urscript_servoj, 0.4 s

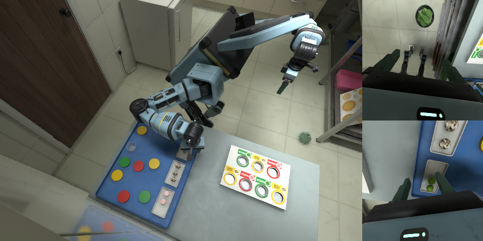R joints -44 47 90 137 91 -104 60, 176 -526 84, 0 0 -100, -84 -55 0, 64. L joints 146 9 -84 92 114 -98 85, 431 -23 254, 0 0 -100, 0 -100 0, 110. Torso joints 336. Base. Camera 314 -857 1009, -26 43 -86, 86 51 0
servoj([-0.7694, 0.8174, 1.5701, 2.3844, 1.5905, -1.8141, 1.0528]) # right
rq_move(107) # right
servoj([2.5461, 0.1619, -1.4719, 1.5988, 1.9933, -1.7148, 1.4892]) # left
rq_move(0) # left
set_torso([0.336])
set_base([0.000, 0.000, 0.0000])

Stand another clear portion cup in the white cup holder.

servoj([-0.8468, 0.5312, 1.6524, 2.3063, 1.5752, -1.7984, 0.6813]) # right
servoj([2.5439, 0.1615, -1.4737, 1.5997, 1.9915, -1.7131, 1.4894]) # left
set_torso([0.337])
